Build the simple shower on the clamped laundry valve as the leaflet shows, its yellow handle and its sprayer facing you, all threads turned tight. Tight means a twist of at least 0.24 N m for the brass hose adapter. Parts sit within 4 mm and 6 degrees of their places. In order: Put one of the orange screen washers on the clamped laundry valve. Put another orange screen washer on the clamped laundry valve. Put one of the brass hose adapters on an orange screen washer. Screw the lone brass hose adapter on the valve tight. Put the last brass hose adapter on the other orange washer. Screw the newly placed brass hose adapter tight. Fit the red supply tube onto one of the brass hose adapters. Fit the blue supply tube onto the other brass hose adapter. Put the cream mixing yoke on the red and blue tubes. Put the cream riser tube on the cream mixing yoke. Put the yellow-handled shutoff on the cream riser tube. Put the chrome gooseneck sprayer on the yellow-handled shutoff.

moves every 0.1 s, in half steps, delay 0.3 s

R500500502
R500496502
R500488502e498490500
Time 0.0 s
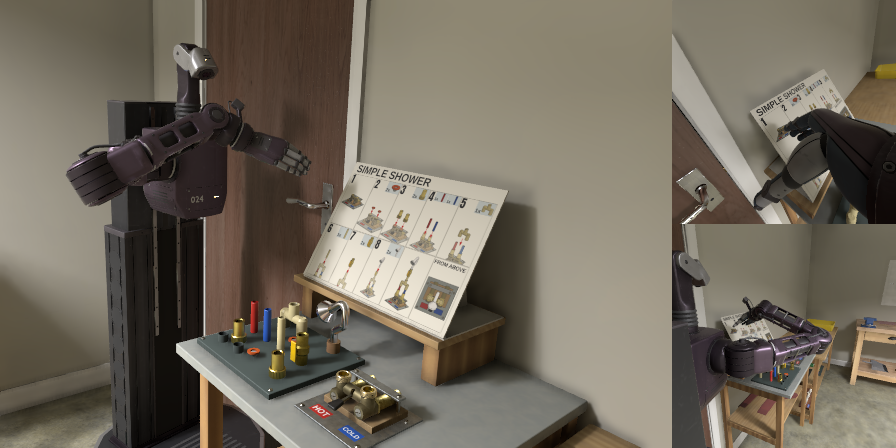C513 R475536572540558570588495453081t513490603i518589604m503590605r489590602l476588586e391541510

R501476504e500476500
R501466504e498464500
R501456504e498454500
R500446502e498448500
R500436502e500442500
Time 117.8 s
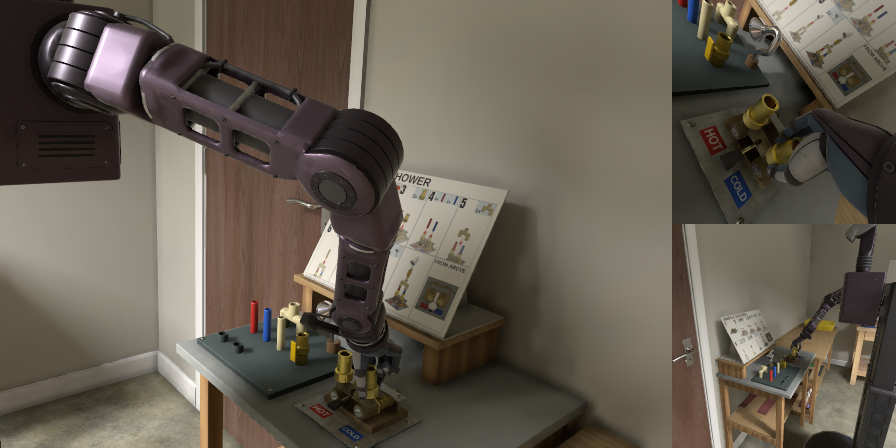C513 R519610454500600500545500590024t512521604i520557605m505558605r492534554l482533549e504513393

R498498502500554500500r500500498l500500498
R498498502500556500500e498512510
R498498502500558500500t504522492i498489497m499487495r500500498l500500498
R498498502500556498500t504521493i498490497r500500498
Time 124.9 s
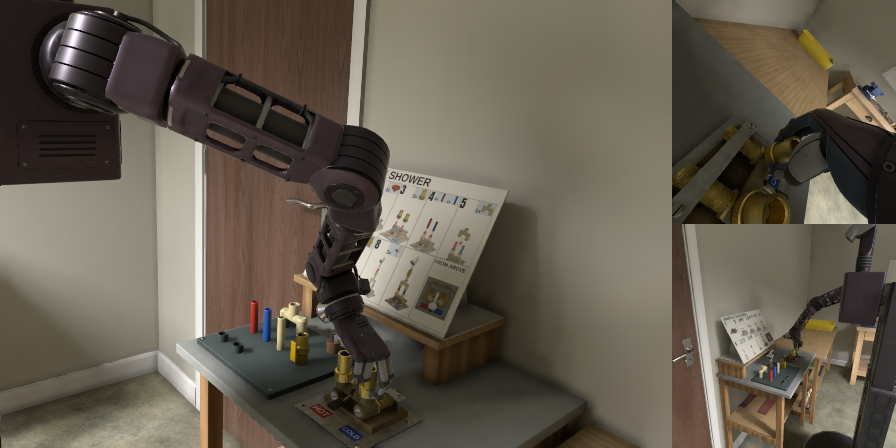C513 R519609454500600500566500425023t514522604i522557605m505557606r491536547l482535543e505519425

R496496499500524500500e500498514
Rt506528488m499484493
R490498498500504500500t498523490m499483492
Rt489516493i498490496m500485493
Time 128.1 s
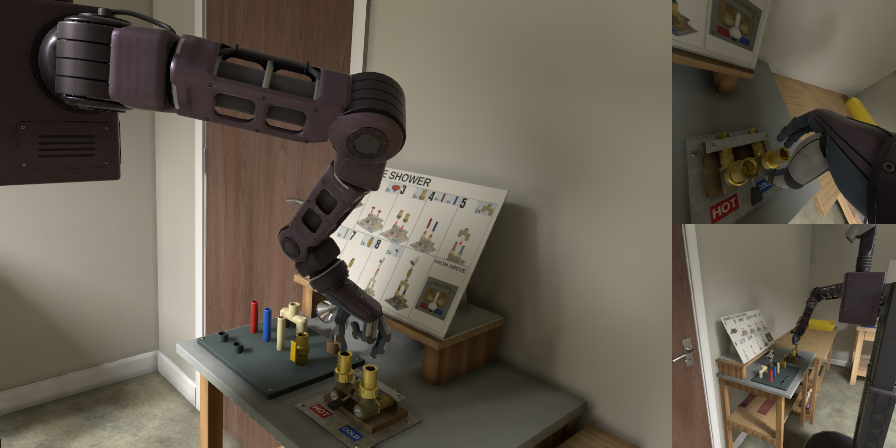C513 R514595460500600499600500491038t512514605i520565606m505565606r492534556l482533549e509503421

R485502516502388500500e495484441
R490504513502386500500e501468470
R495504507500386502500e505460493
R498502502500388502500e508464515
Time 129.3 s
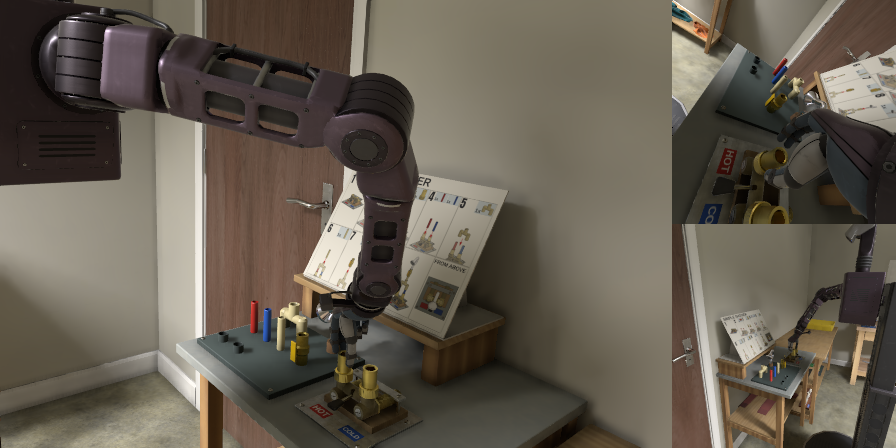C513 R509603465500600500471500596038t512514605i520565606m505565606r492534556l482533549e509503407

hold
R498504500
hold
hold
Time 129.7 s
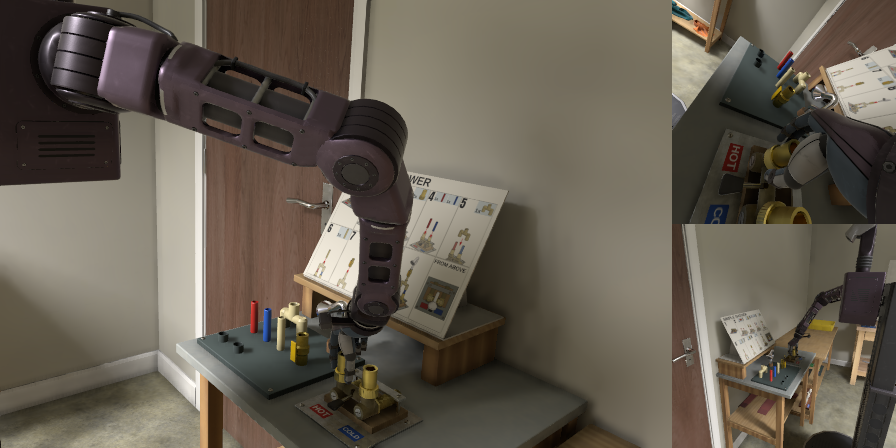C513 R509609466500600500471500596038t512514605i520565606m505565606r492534556l482533549e507510409

hold
Rt500505500i500494500m500494500l500499501
hold
Rt500505500i500494500m500494500
Rt500505500i500494500m500494500
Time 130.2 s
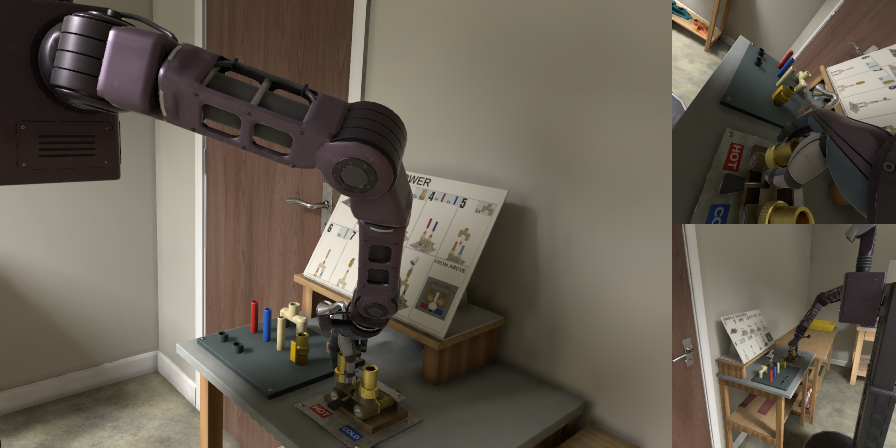C513 R509609465500600500471500596038t512514605i520565606m505565606r492534556l482533549e507511408

Rt500500499i500494500m500494500
Ri500494499m500499499
Rt501508499i499496499m500495498
Rt502522495i498492497m499491496r500500498l501501498
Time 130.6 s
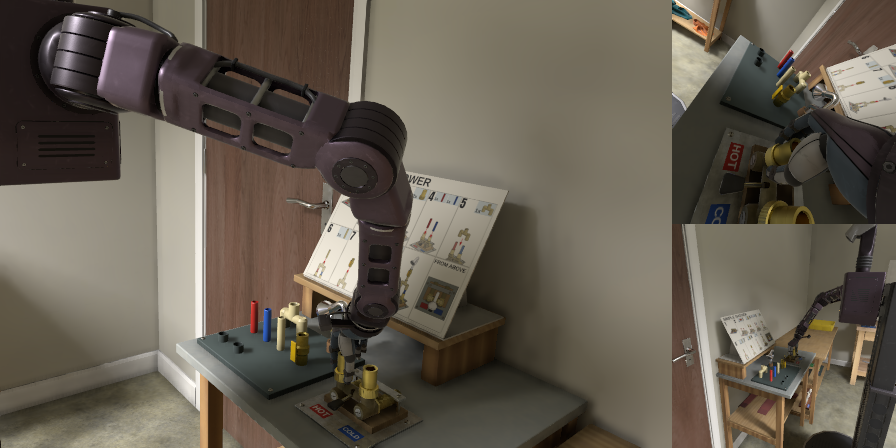C513 R509609465500600500471500596027t513518605i520557606m505558606r492534556l482532550e507511408

R498498500t503530490i498488496m499486494
Rt502524492i498489496m499488495r500500497
R498498502500508500500l501500498
R498498502500520500500i498488496r500500498
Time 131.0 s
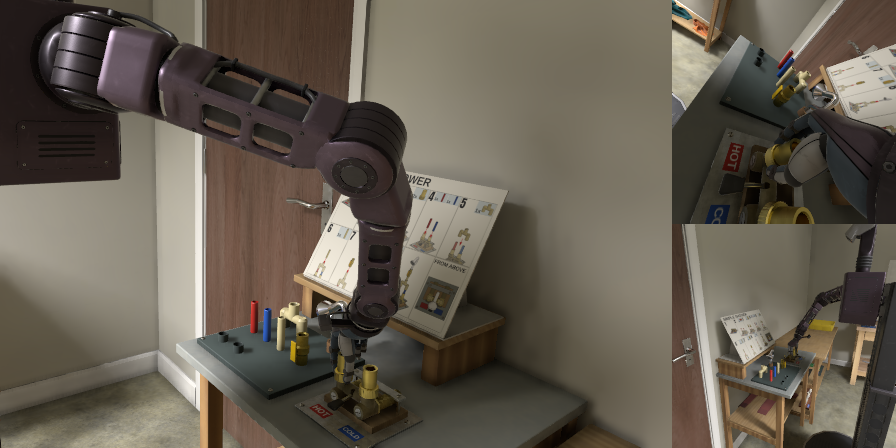C513 R509609465500600500471500596024t513520605i520555605m505557606r492534555l482533549e507511408

R500500500500532500500t502524492r500500498l500500498
R500498500500538498500m500487495r500500498l500500498
R502498500500538498500t505527490i497487495m500486494r500500498
R502500500500538500500t507530489i497485495m500484493r500500498l500500498
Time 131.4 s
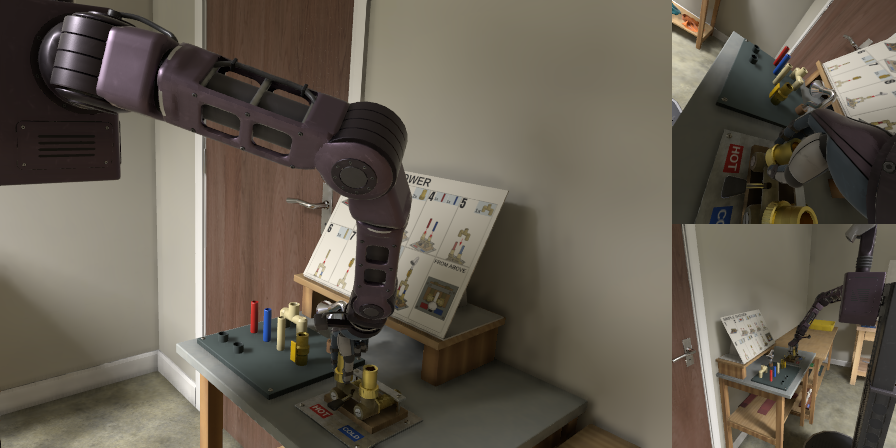C513 R509610465500600500480500598023t511520604i521555605m504557605r492534552l483533547e507511408

R502498500500532500500t509530488r500500498
R504498501r500500498l500501498
Rt512531488m499483493r500501498
hold
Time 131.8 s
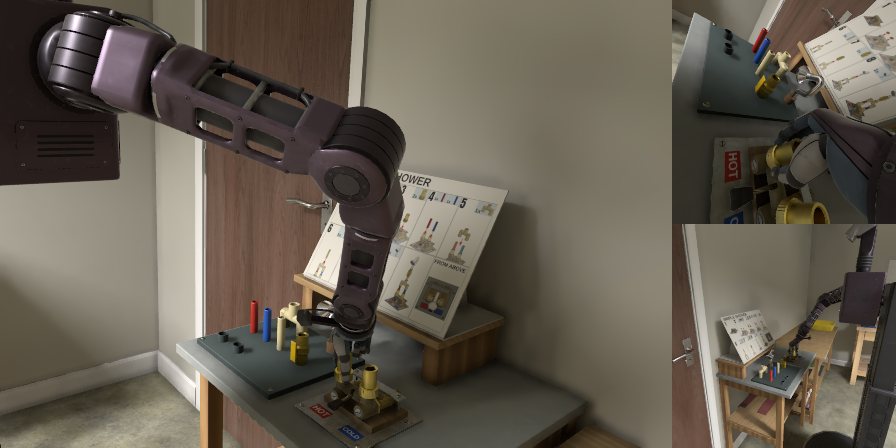C513 R508610466500600500504500600022t507521604i521554605m505557605r492534550l482533545e506512403

Rt514530488l500501499
R504498501500504498500
R504498501500516498500
R504500501500526500500t514531487i496485494r499501499
R504500501500522500500
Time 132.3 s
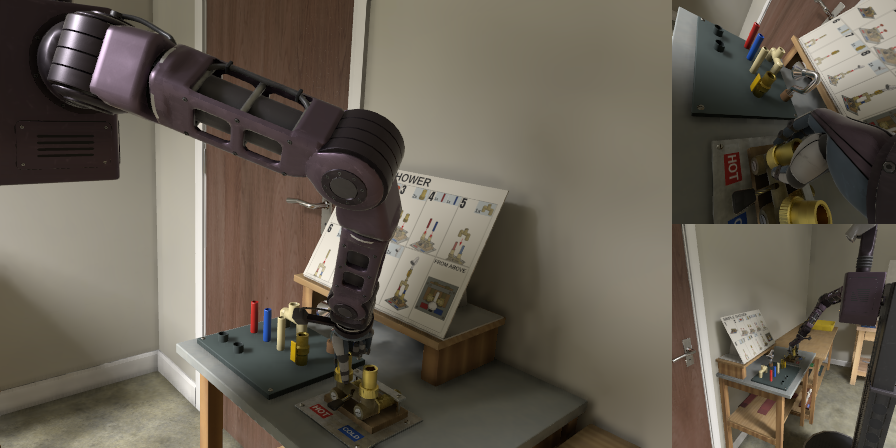C513 R508610465500600500509500600022t507521604i522554605m505557606r492535548l482535543e506513402

Rt517531487m500482492
hold
hold
R500488500t509517496i497492498m498491497
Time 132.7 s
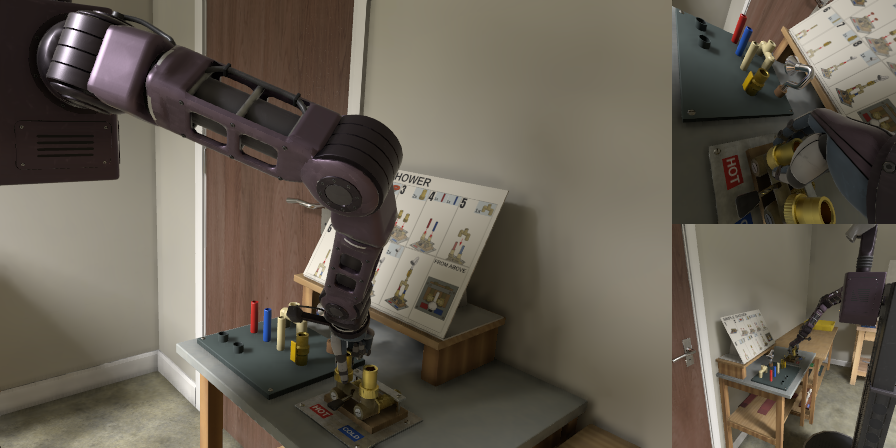C513 R508610466500600500520500598021t506521603i522553605m505557606r491535547l482535543e505514400

R496476501t498500500i500499500m499500500
R498466502t498498500i500501500m499502500
R500460502t499496499i500503499m500503499
R498462500t501492500i500510500m500509500r500500501l500500501
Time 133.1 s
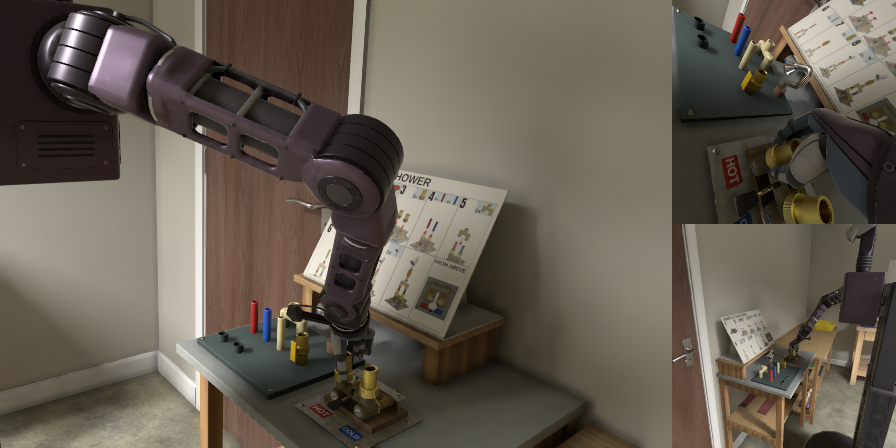C513 R509609465500600500520500598023t507521604i523555605m506558606r491535547l482535543e505514400

R500462500t504494500i499509500m500506499r500499505l501497503
R500466500t505497501i498506501m500503500r500499504l500499504
R500472500t505499501i498503500l501498503e506472503
Rr501498503l500500504
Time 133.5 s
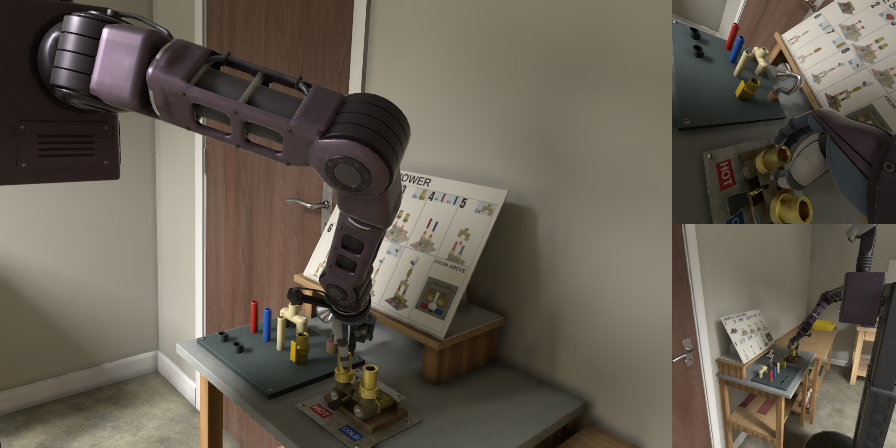C513 R509602466500600500521500598034t507515604i523560605m506564606r491535547l482535543e506509399

R498492502t502500500
Rr500499503
Rl500500501
Rr500501502
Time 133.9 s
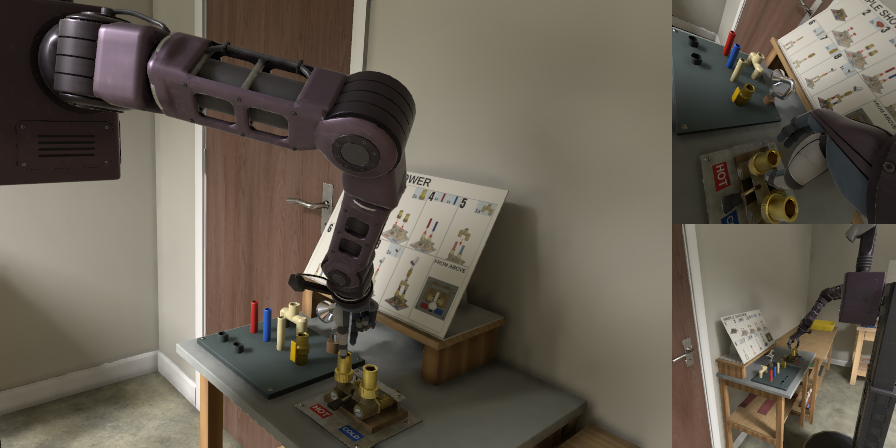C513 R509597465500600500521500598039t512513605i520565605m506565606r492533552l482533548e507503399

R493494509498498498500t500505500i500495500m500494500
R480482523497494493500r500501501l501500501
R462478547498486486500i500495500e504504527
R440484574497474477500i499499500m500498499e501526543
R423496593498466471500t501512498i499495499m499494498r500500499l500500499e499542569
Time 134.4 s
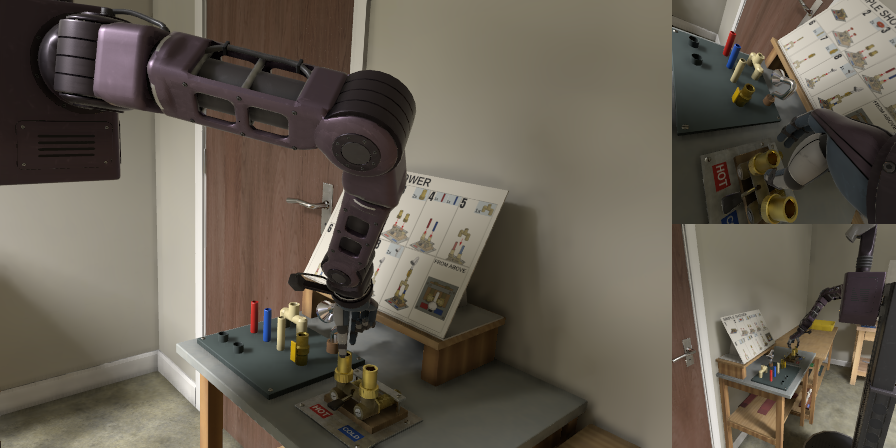C513 R509597466501600500521500598037t512514604i520564605m506564606r492533555l482533549e507503399

R413502604499462469500t500505499i499498500m500497499l500500499e497540595
R412506608501462468500t501514496i499492498m500493498r500500498l500500498e491538610
R413506606503462466500t500495501i500502501m500503501r500500501l500500501e482534615
R413506604507460467500r500500501l500500501e472532615
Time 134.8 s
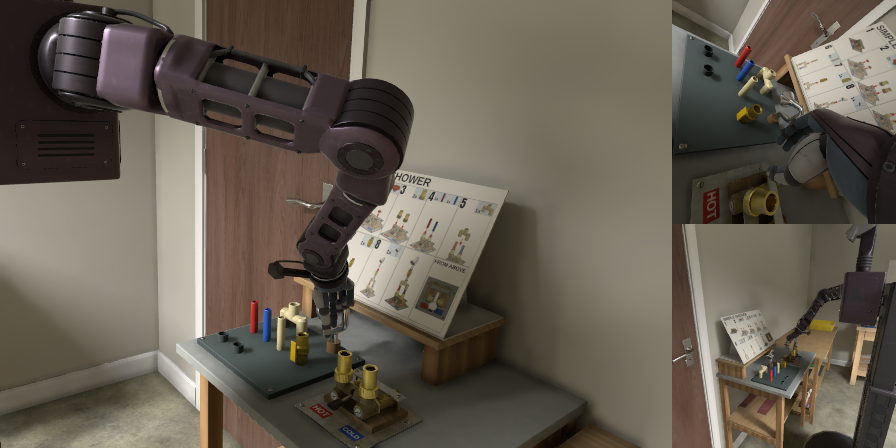C513 R500594478514599499506500600025t513520604i520559605m505558605r492534555l482533550e508506408

R413504604509460467500i501504501
R413506602511462467500
R415508602513462470500
R418514597512462472500e442548574
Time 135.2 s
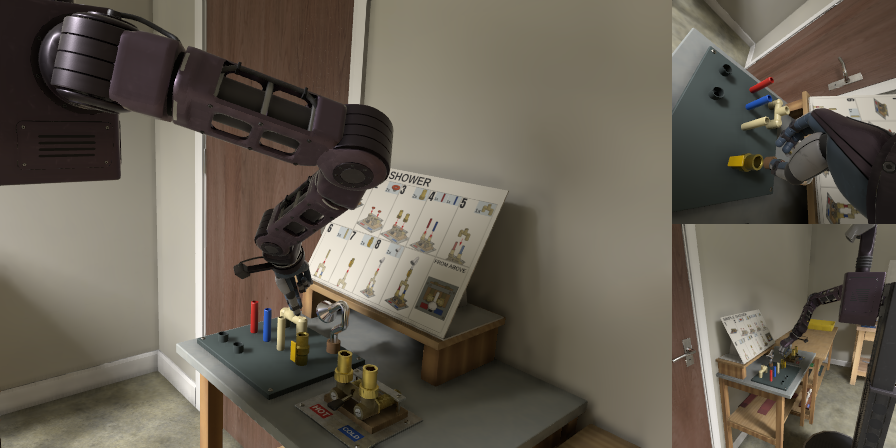C513 R484595500535593507480500598021t513524604i519557605m505557605r492534555l482533550e506513431

R428524586514464474500e440568545
R446534562511474479500e447576516
R470542534508486489500e460564500
R488534512e477540494
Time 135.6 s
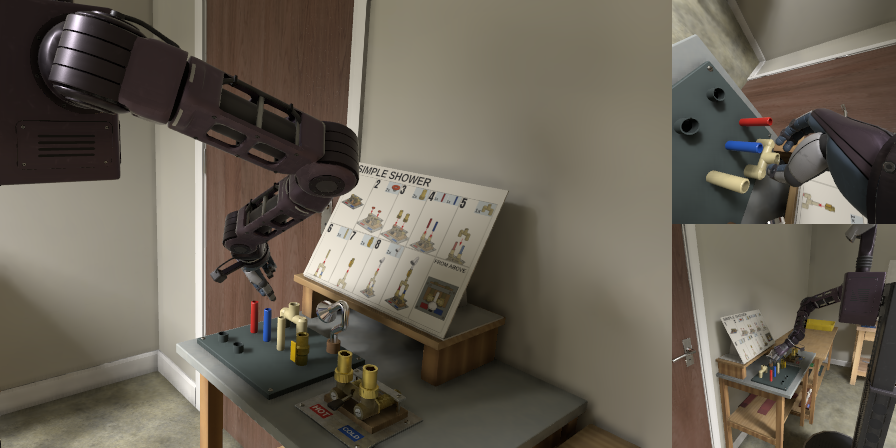C513 R469597521550583525455501589026t513520604i520558605m505558605r492534555l482533550e496520450

R498518502
hold
hold
hold
